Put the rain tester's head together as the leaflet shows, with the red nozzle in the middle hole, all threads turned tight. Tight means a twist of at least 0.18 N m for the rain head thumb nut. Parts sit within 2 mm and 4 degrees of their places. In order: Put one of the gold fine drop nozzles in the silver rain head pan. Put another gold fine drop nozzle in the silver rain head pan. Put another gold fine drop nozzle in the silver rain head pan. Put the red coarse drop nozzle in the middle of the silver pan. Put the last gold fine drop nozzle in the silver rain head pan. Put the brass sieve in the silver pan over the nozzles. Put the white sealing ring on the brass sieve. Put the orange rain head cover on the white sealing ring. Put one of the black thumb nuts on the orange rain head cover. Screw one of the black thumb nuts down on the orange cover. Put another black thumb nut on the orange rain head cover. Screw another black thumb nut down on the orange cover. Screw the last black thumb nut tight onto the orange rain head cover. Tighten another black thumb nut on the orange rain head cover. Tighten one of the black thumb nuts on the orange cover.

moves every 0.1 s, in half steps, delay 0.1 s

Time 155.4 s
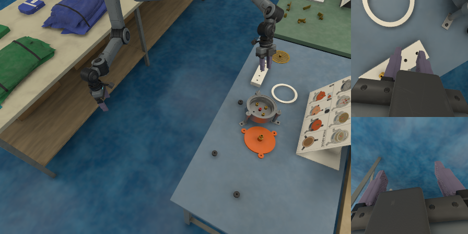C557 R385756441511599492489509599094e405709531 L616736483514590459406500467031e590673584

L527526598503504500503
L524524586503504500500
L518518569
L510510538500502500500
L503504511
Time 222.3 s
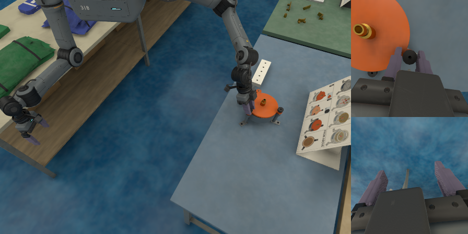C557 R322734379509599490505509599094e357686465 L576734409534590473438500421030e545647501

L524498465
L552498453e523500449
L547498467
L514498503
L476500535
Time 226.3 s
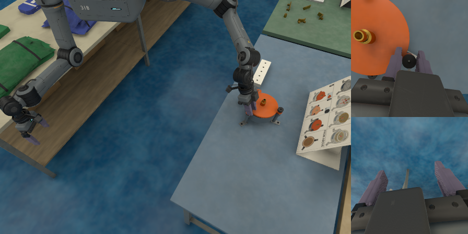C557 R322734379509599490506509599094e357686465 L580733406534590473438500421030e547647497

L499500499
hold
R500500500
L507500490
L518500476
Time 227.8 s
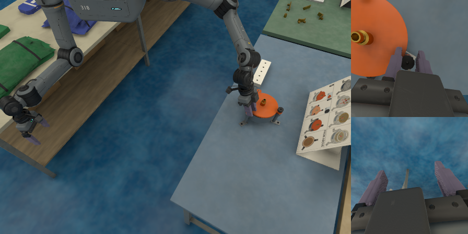C557 R323734379509599490506510599094e357686465 L584733402534590473438499421030e548647493

L476500535
L448502547
L453502533
L486502497
L524500465
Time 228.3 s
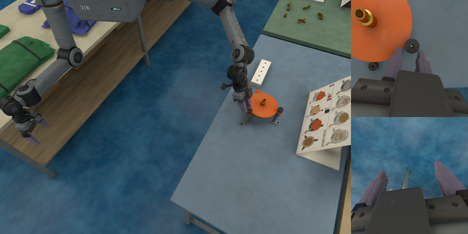C557 R322734379509599490505509599094e357686465 L576734408534590473438500421030e545648500

L552498453e524498448
L545496469
L514496503
L476502535
L446504545
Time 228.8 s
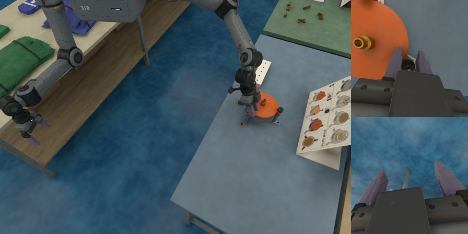C557 R322734379509599490506510599094e357686465 L580733406533590473438499422030e547647497

L455502531
L487502496
L514500475
L524498482
L517498489e508494489
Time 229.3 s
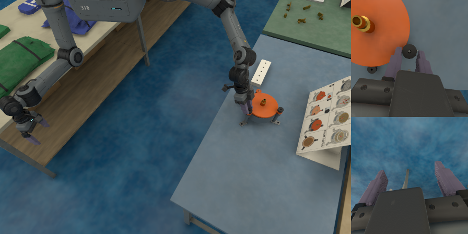C557 R323734379509599490505509599094e357686465 L579734406534590473438500421030e546648498

L510500496
L503500500
hold
hold
L500474503
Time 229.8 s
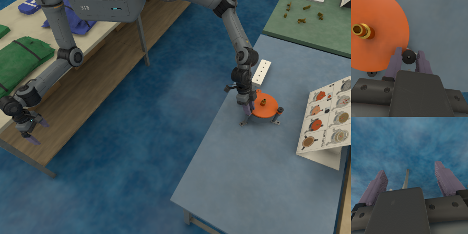C557 R322734379509599490506509599094e357686465 L580733406534590473438500421030e547647497

L499452513500498500506
L493468547500490500500e476504544
L487496578501484501509e443530565
L486514579501484501500e441530559
L490522561501488501512e449522545
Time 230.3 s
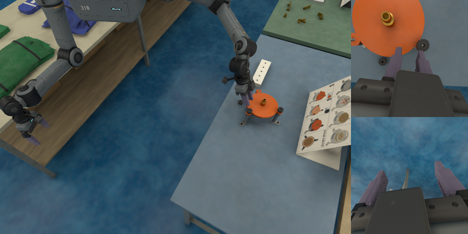C557 R322734379509599490506509599094e357686465 L577728419535591477446499416030e538650510

L494528557500488500500e448522541
L492538562500488500516e438528542
L486552571501488501500e439520541
L487564569501486501500e453504535
L494564548500490500500e475502520
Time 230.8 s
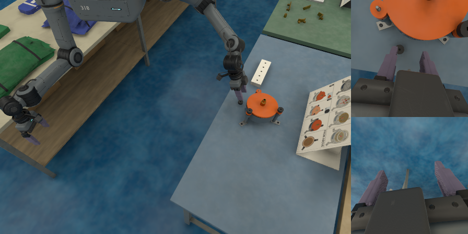C557 R322734379509599490506509599094e357686465 L575741437537591482456500410046e523655520

L497558523e490508501
L499534504
hold
L500500500
hold
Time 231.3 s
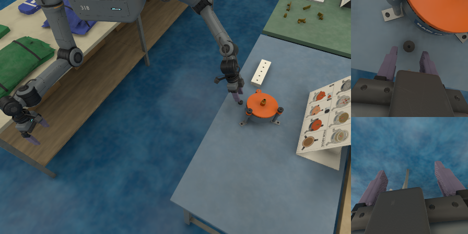C557 R322734379509599490506509599094e357686465 L575748440537591482458500409046e522656521

L500500500500496500500
L503508497500484500500
L507518493500474500500
L511530494500470500500
L516536496501472499500
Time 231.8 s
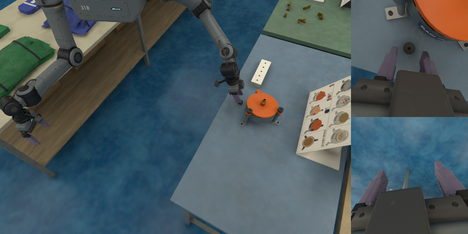C557 R322734379509599490506509599094e357686465 L576752439540591488474499404046e519662516

L516534496501484499500
L514528494
L508516500
L503506500
hold
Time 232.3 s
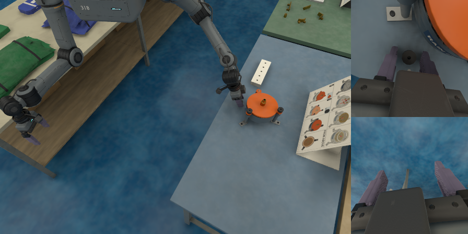C557 R322734379509599490506509599094e357686465 L579759438541591492481500402046e520665512

L500500500500500500460
L500498500500500500460
L500500500500500500460
L500500500
hold
L500500500500500500469
hold
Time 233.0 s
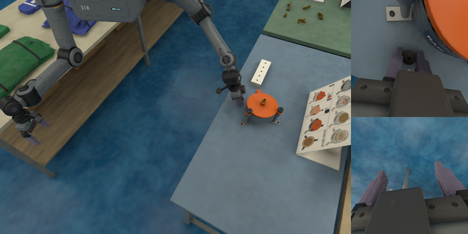C557 R322734379509599490506509599094e357686465 L579759438541591492481500402027e520665511

hold
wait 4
L500474500e501492510
L500444500e497488517
L500420500e487494518
L500406500e482502513
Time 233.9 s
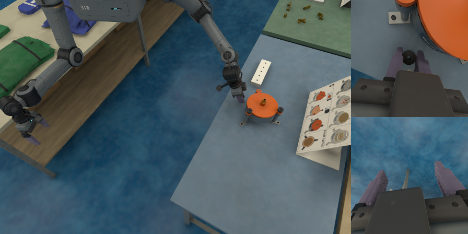C557 R322734379509599490506509599094e357686465 L579748438541591492480500402027e519663515

L501400499e482512501
L506398500e487520484
L521402501501504501500e506516472
L541418501501508501500e531502469
L568458503501514501500e542486480
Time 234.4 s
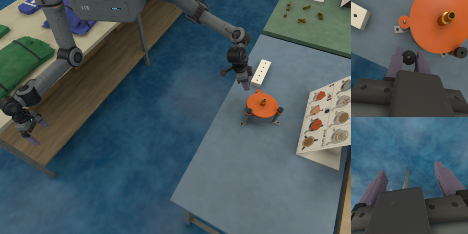C557 R322734379509599490506510599094e357686465 L585720438541591490476500403027e519665512

L583498504501520501500e542478491
L571522503500516500500e530482499
L544532501499510499500
L520524500499506499500
hold
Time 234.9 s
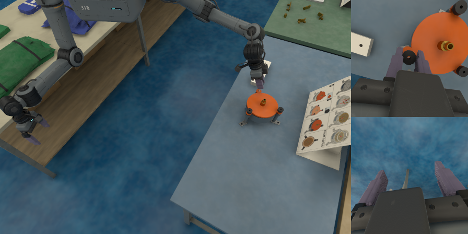C557 R322734379509599490505509599094e357686465 L599725439539591485465500406027e526662510

hold
hold
L500510500
L500518500
L499520499
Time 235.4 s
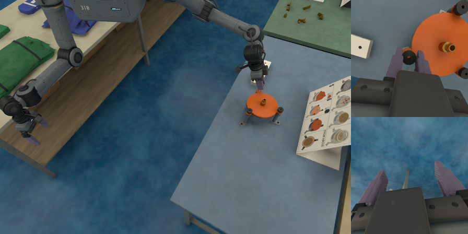C557 R322734379509599490506509599094e357686465 L599727439539591485465500406027e525662510

L499520499
L500518500
L500516500
L500514500
L500512500
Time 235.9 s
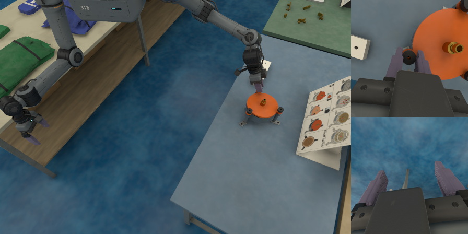C557 R322734379509599490506509599094e357686465 L599732439539591485465500406027e525663510

L500508500
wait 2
L500504500500500500510
L500504500500500500503
L508504494
L523504483
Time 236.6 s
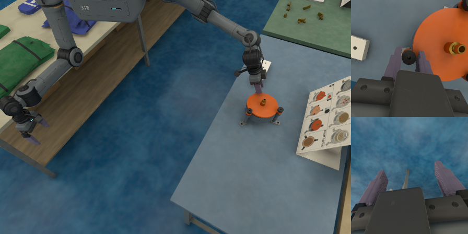C557 R322734379509599490506509599094e357686465 L600733438539591485465500406037e525663509

L524500487
L507500510
L475500523
L442502527
L448502516
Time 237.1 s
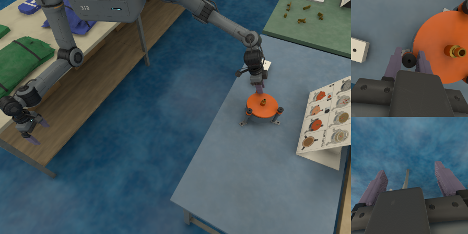C557 R322734379509599490506509599094e357686465 L595733441539591485465500406030e522663512

L489502492
L535498473
L565496472
L554496483
L511498508
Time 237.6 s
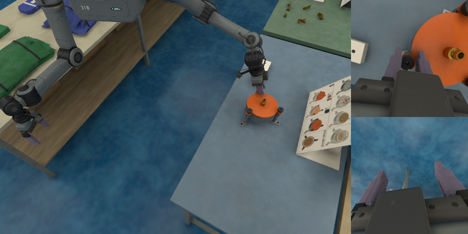C557 R323734379509599490506509599094e357686465 L604733437539591485465500406030e527663506

L465502527e475496534
L435502528e458498545
L448502516
L489502492
L534500472
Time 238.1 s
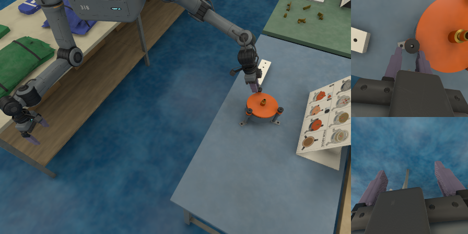C557 R322734379509599490506509599094e357686465 L594734440539591485465500406030e521663512

L565498472
L554496483
L513496507
L467500524
L435504528
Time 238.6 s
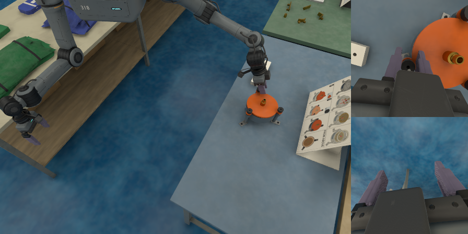C557 R323734379509599490506510599094e357686465 L601733439539591485465499406030e525663509

L446504517
L487502493
L534498475
L565498472
L554498483
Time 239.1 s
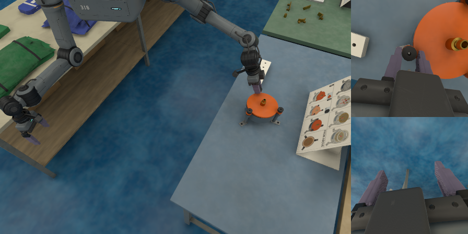C557 R322734379509599490506509599094e357686465 L603734437539591486465500406030e526663508

L511496506e507492507
L466500525
L435502528
L446502517
L489502492
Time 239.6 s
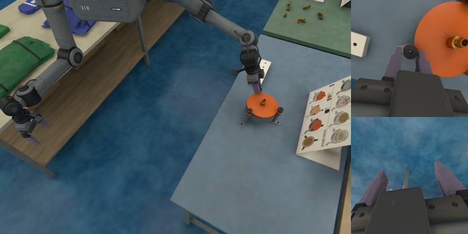C557 R322734379509599490505509599094e357686465 L594734441539591486465500406030e520663513

L535500473
L565498472
L554498483
L511498506
L466500525
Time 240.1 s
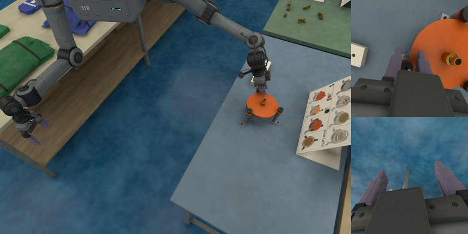C557 R323734379509599490506510599094e357686465 L603733438539591485465500406030e527663507

L435502528e456500547
L446502517
L489502492
L535500473
L565498472
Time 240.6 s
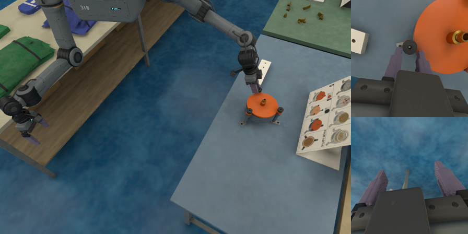C557 R322734379509599490505509599094e357686465 L597734439539591486466500406030e523663510

L554496483
L511496506
L480500520
L470502513
L479502504
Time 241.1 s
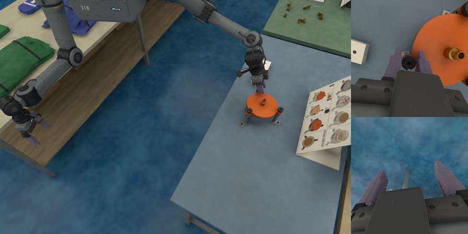C557 R322734379509599490506509599094e357686465 L599733439539591485465500406030e524663509

hold
hold
L499500499
hold
L508500494
L525500483
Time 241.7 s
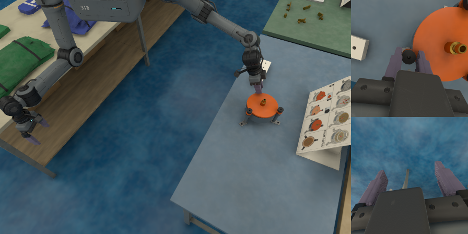C557 R322734379509599490505509599094e357686465 L599734439539591485465500406030e524663509

L524500487
L506500508500500503500
L475500523503500506500
L443502528504500507500
L449502514503500506500
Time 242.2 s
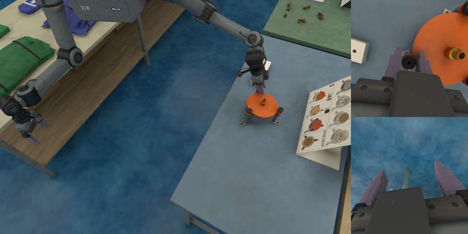C557 R323734379509599490506510599094e357686465 L598733440536592486465500406030e523664510

L489502492501500507500e513500487
L534500475503500508500
L566496473504500507500
L552496482501500507500
L510498507500500506500
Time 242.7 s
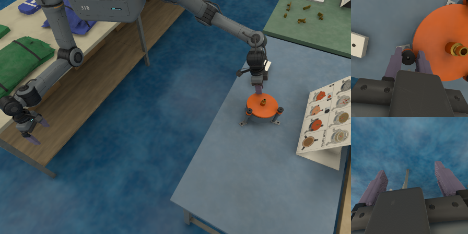C557 R323734379509599490505509599094e357686465 L603734437530595489466500406030e532662501

L466502525503500506500
L435504528503500506500
L448502516503500506500
L489502492504500507500
L534500475503500508500
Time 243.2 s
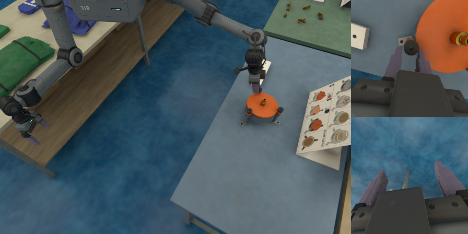C557 R322734379509599490505509599094e357686465 L593734441525596491465500406030e529664503

L565498472501500507500
L554498483500502506500
L510498507501500507500
L466502525503500506500
L435504528503500506500e480498540
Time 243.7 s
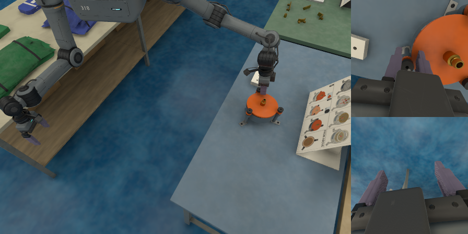C557 R323734379509599490506510599094e357686465 L600734439518598493465499406030e536661497

L446504517504500507500e500482531
L490502490504500507500e530470496
L533500473501500507500e557456466
L562498472501500507500e566448448
L552498484501500507500e547464453
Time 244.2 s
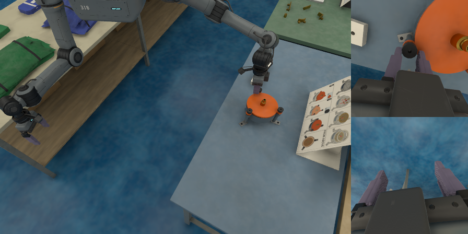C557 R322734379509599490505509599094e357686465 L600735438511599496466500406030e545652494

L513496507500502506500e518480490
L467500524503502506500e499486530
L436504530503500506500e487492544
L442504518504500507500e497486528
L486504492504500507500e520478486
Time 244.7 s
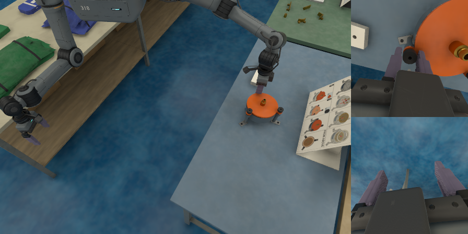C557 R322734379509599490505509599094e357686465 L594735441506600497465500406030e546647498

L520500480503500508500e530480459
L530498487501500507500e527480462
L523498494499500504470e518484476
L511498500500500503500
hold
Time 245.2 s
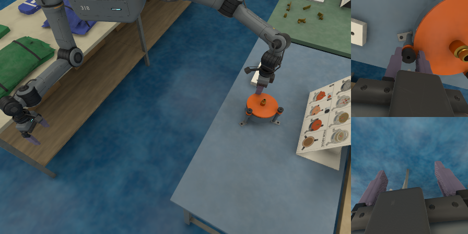C557 R322734379509599490506509599094e357686465 L598735439500600500466500406030e552643491

hold
hold
hold
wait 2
L500500500500540500505
L500500500500578500500
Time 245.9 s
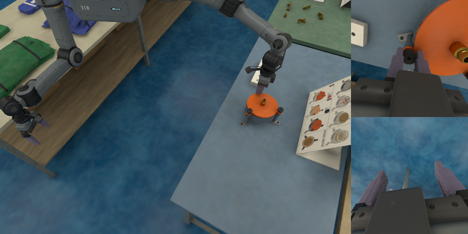C557 R322734379509599490506509599094e357686465 L598735439500600500454500411025e552642491

L499500501500590500500
L499500501500592500500
L499500501500594500500
L500500500500592500500
L500500500500574500500e504488499
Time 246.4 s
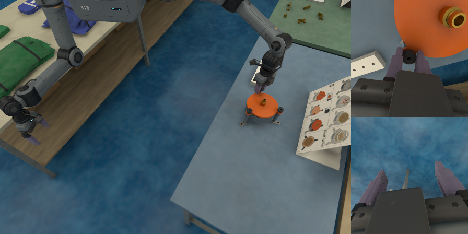C557 R322734379509599490506509599094e357686465 L598735439500600500403499476028e556634490

L500500500500554500500
L500500500500528500500
L500500500500510500504
hold
hold
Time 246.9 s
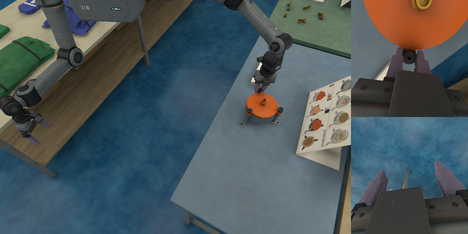C557 R322734379509599490506509599094e357686465 L598735439499600500400499501026e556633490

hold
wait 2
L500500500500518500500
L500500500500538500500e499504501
L500500500500544500504e494510503
L500500500500542500500
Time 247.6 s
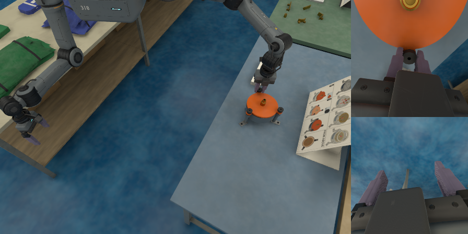C557 R322734379509599490505509599094e357686465 L598735439500600500403500522026e556634490

L500500500500528500500
L500500500500512500500
hold
hold
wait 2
L500500500500502500514
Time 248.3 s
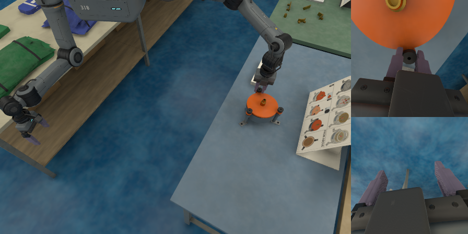C557 R322734379509599490506509599094e357686465 L598735439500600500406500534026e556633490

hold
hold
hold
hold
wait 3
L500474497
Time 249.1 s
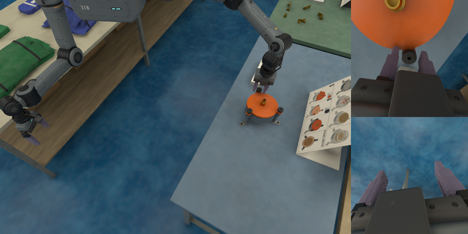C557 R322734379509599490506509599094e357686465 L598735439500600500406500535040e556633490

L496448490500498500500
L482440467500490500500
L466444443500480500500
L456458422500474500500
L452474412500470500500
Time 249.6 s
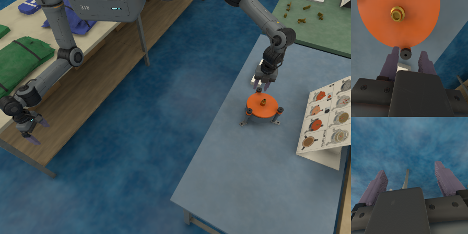C557 R322734379509599490505509599094e357686465 L593722430500600500403500524040e558630489

L450490411500468500500
L452504415500470500500e517484435
L460536429500476503500e515480434
L470564451500482503500
L483570475
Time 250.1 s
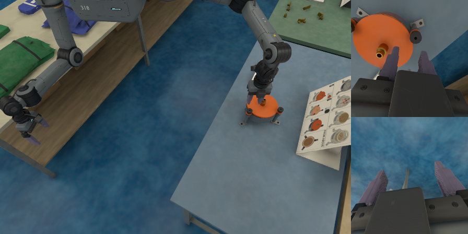C557 R323734379509599490505509599094e357686465 L581725408500600500400500498040e561629471

L496560493
L503534500499500499500
hold
L499502501
L500502500500500500460
